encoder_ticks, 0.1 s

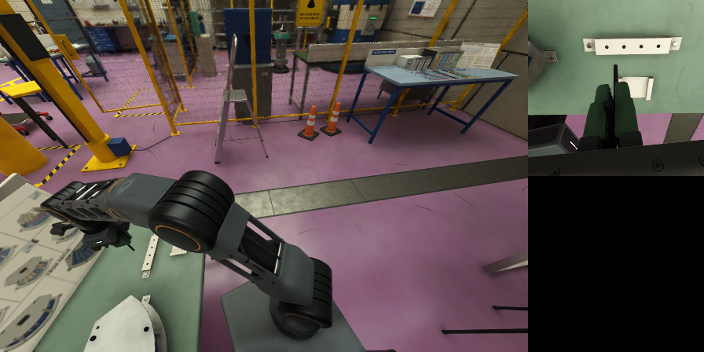R joints -49 34 77 0 68 -34, 412 401 170, 0 0 -100, 99 -12 0, 4. Torso joints 494. Base. Camera 13 130 675, 63 -32 -71, -45 -89 0
1493,2439,2923,2048,2827,1659,4,494,0,0,2048

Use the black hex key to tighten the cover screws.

1521,2468,2920,2042,2800,1749,0,494,0,0,2048
